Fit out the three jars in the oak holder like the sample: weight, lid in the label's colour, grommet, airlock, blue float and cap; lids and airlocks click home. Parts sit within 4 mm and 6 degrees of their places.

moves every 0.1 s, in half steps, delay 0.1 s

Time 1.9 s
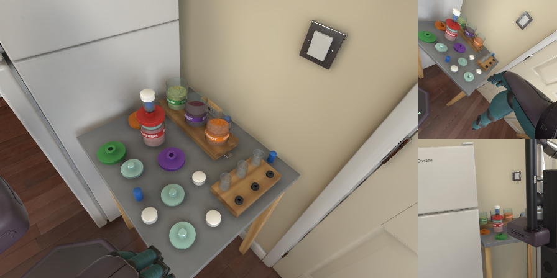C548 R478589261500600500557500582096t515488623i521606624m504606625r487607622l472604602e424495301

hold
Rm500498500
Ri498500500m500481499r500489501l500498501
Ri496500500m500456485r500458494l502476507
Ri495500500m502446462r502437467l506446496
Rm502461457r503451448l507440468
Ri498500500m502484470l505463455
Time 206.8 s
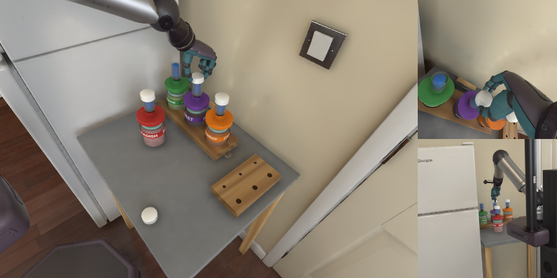C548 R501601409501600500581499559035t516519624i523569626m506569625r490543555l478542551e407514354

R500502497t499511499i500495499
hold
hold
hold
Rt500508499i499496499m500496499
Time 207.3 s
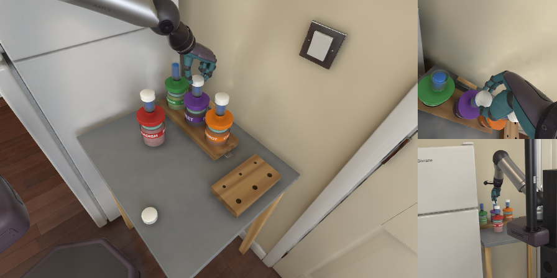C548 R501602409500600501581499559035t515519625i524569626m506569625r490543555l478542551e408514354

R499496498t500503500i500499500m500499500
Rt500499500i500501500m500501500
R499492498t500497500i500503500m500503500
R499474496t500495500i500505500m500505500
R497456490t500487500i500516500m500516500r500499504l500498504
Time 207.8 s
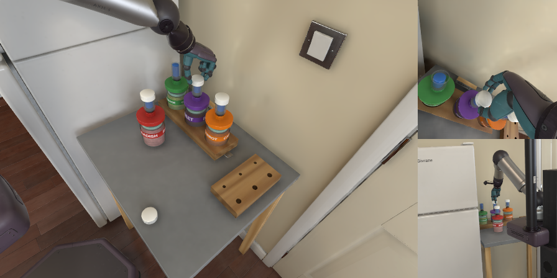C548 R501601409500600500581499559042t515515625i524572626m506572625r490543555l478542551e407514354

R489448461t500492500i500513500m500513500l500499503
R477454425r500498506l501498506
R467472392r500499503l501500503e470440433
R460492373t500501500l500500503e473438420
R458514367r500500502l500500502
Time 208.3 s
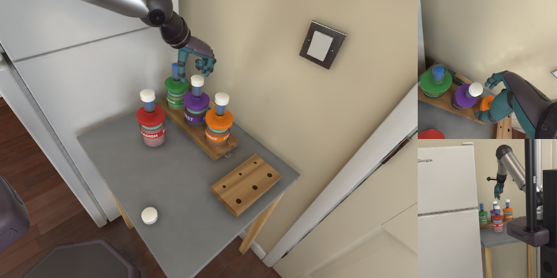C548 R497594395501600501581499559063t515508625i524585626m506585625r490541562l478540557e403505344

R457528365
R457536365r500500502
R456542366r500500502l501500501
R457546368r500500502
R458552369r500500502
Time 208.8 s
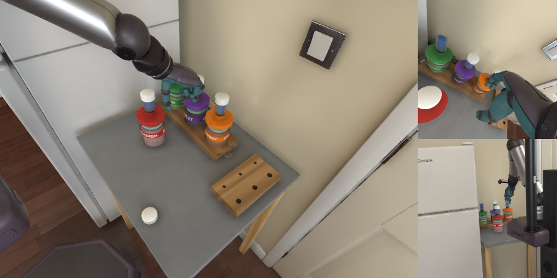C548 R489601369501600501581499559062t515508625i524585626m506585625r490540565l479539559e403495325

R459556371
R459560374
R461562380e528490434
R461564384
R464570387
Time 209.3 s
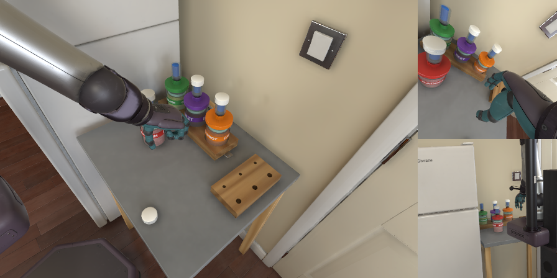C548 R481612345500600501581499559062t515508625i524585626m506585625r490540566l479540559e408492309

R465576389
R469586391499502498500
R471594397
R474602407
R479606421
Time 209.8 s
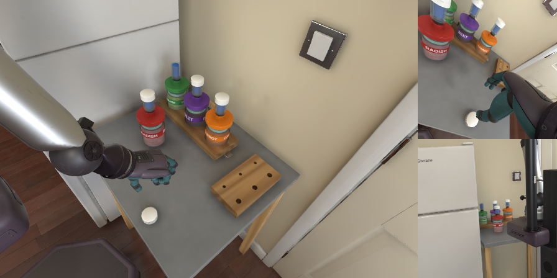C548 R474629325500600501581500558062t515508625i524585626m506585625r490540566l479540559e421497315

R483600440497500500500
R489586461
R495560479e569556526
hold
R498512497
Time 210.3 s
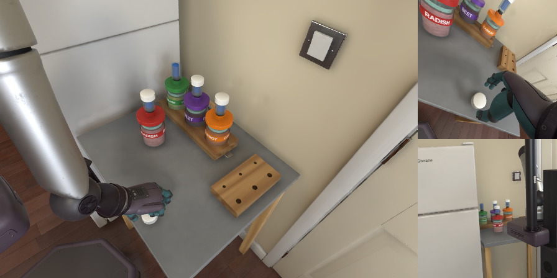C548 R473645318500600500581500558062t515508625i524585626m506585625r490540566l479540559e440510323

hold
hold
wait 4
R497510500t500503500i500496500m500495500
R497522500
R497530500i500496500m500495500
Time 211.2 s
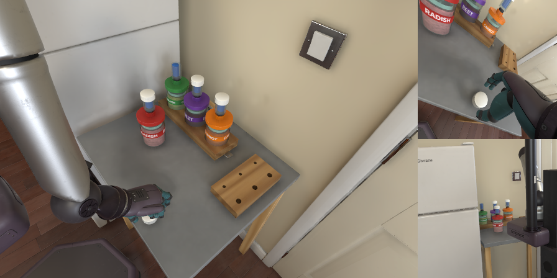C548 R472646317500600500581500558057t515510625i524582626m506582625r490540566l479540559e441511323

R497532500t500503500i500495500m500495500
R499522498i500495500m500495500
Rt500503500i500495500m500495500
R499504498t500503500i500494500m500495500
Rt500504500i500494500m500495500
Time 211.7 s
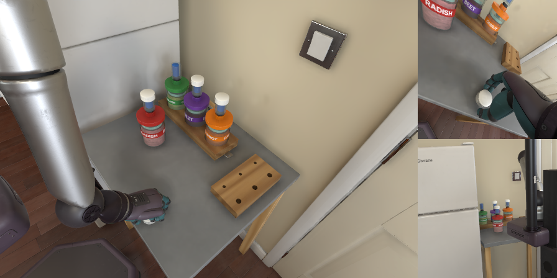C548 R472650317500600500581500558045t515514625i524575626m506574625r490540566l479540559e445516326

Rt500505500i500494500m500495500
Rt500506500i500494500m500495500
Rt500506500i500494500m500495500
Rt500503499i500498499m500499499
Rt501509499i499497499m500497499r500500499
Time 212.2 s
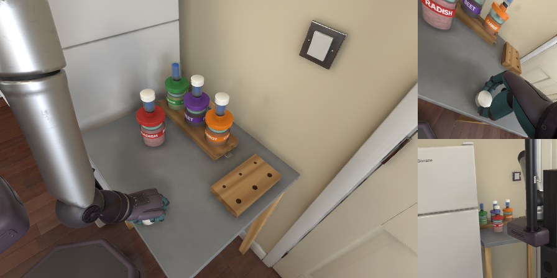C548 R472651317500600500581500558037t515517625i524568626m506569626r490540566l479540559e445516326

Rt501515497i499495498m500495498r500500497l500500497
Rt501517497i499493499m500493498
Ri499492498r500500497
R500496500i499491498m499491497r500500497l501501498
R498476501l501501498
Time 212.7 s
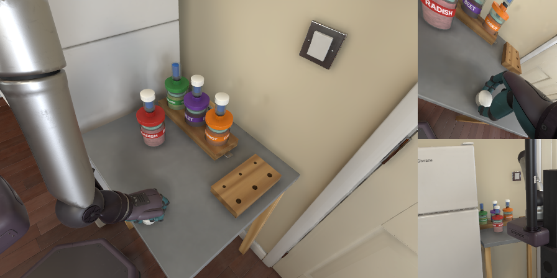C548 R472651317500600500581500558035t515519625i524568625m506569625r490540562l479540556e445516326

R499452506r500500497l500501498
R501420524502498499500
R503398548r500501497l500500498e380402452
R504388572500496500500
R507386590500494500500r500501498l500501498
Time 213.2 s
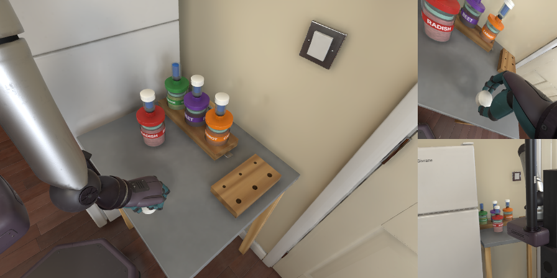C548 R473636324500600500581500559035t515519625i524568625m506569625r490541558l479541553e429502320

R507392604
R509398610500494500500
R509412606r499501499l500500499
R507426594500496500500
R509438586500496500500
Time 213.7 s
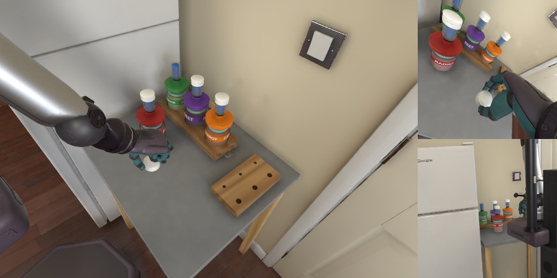C548 R474618344500600500578500562035t515519625i524568625m506569625r490542556l478542551e410492309

R511442582502496499500
R509444583502496499500
R507444587502496499500
R508442598500496500500
R509438613500496500500
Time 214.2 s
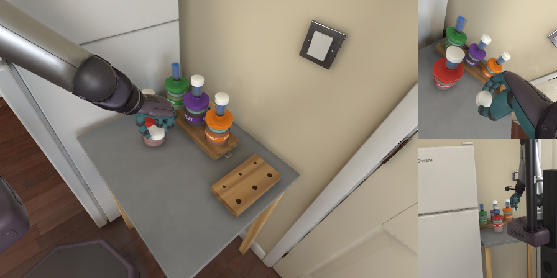C548 R476607361500600500576500565035t515519625i524568625m506569625r490542556l478542551e404491312

R511434626500494500500
R510434634500494500500
R510436637500494500500
R509440640500494500500
R510446642500494500500e483536587
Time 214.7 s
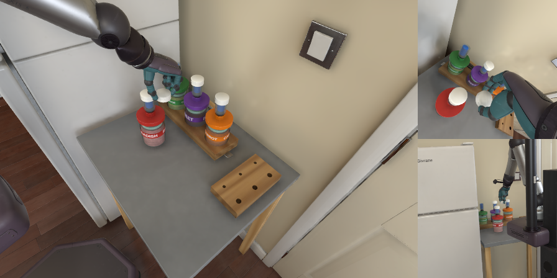C548 R478595387500600500573500568035t515519625i524568625m506569625r490542556l478542551e397495327

R512450643502494499500
R511460646502494499500
R510470647502494499500
R512492643
R510516634500496500500
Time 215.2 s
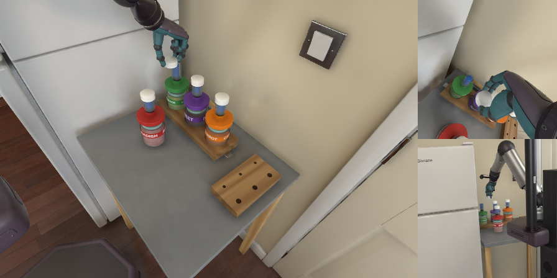C548 R480588416500600500571500571035t515519625i524568625m506569625r490542556l478542551e397504344

R507540604
R506552568503496500500
R504544532503498500500
hold
R501510502
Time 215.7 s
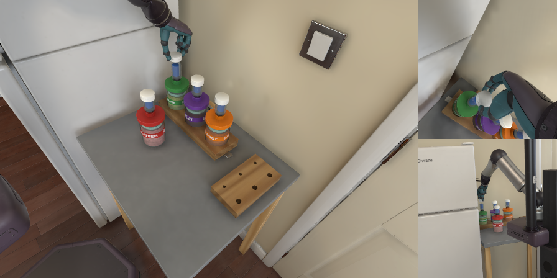C548 R481595430500600500570500572035t515519625i524568625m506569625r490542556l478542551e401513354

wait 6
R502498496
hold
hold
hold
hold
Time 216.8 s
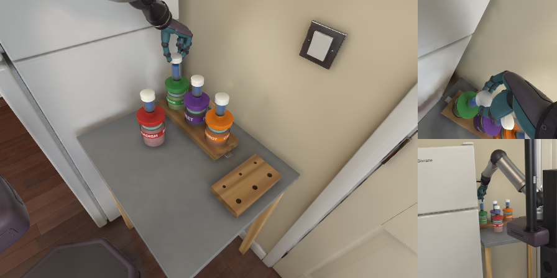C548 R482596430500600500570500572035t515519625i524568625m506569625r490542556l478542551e401513355

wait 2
R502508499498500501500
R501516502
R501524502
R500522500
R500522497
R500522497
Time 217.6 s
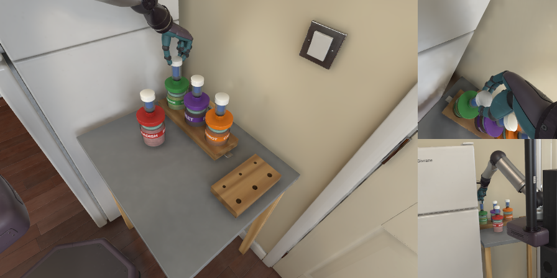C548 R482600431500600499570501572035t515519625i524568625m506569625r490542556l478542551e402515356

R500518497
hold
hold
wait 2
Rt500508499i499496499m500496499
R500496497t500501500i500499500m500499500
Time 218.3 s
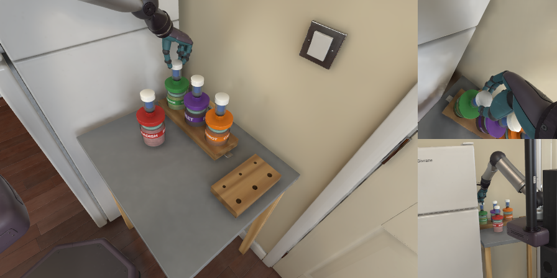C548 R482602431499600499570501572035t515519625i524568625m506569625r490542556l478542551e403516357

R500494497t500498500i500502500m500502500
R500490497t500496500i500504500m500504500
R500474497t500491500i500513500m500512500r500499502l500499501e488498501
R500452497i500513500m500512500r501497503l501497503e485494496
R499420498t500497500i500508500m500508500r500499506l501498505e482486489
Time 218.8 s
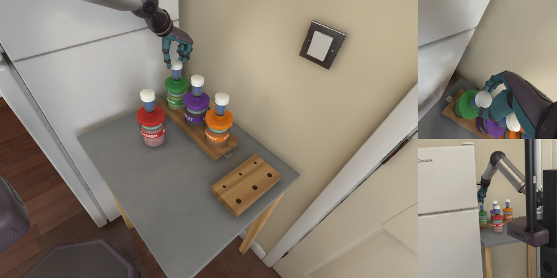C548 R482600431499600499570501572051t514512625i524578626m506578626r490541557l478541551e401515356

R500398497m500502500r500500504l501499503e486480481
R499398496r500500503l500500502
R499414496r500500502l500500502
R499444496r500500502
Rr500500502l501500502
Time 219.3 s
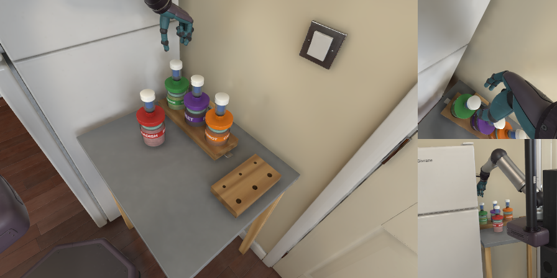C548 R482583431500600500570501572057t514511625i524582626m506582626r490540563l478539557e399511353

R500488497r500500502l501500502
Rt501501500r500500502
Rl500500502
Rl500500501
hold
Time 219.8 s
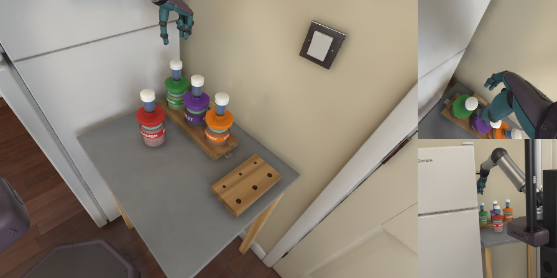C548 R482581431499600499570501572056t515511625i524582626m506582626r490540566l479539559e399511353

hold
hold
hold
hold
hold
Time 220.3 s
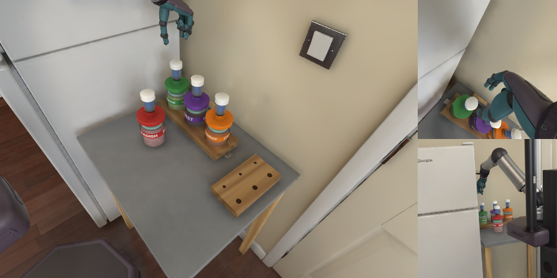C548 R482581431499600499570501572056t515511625i524582626m506582626r490540566l479539560e399511353

done
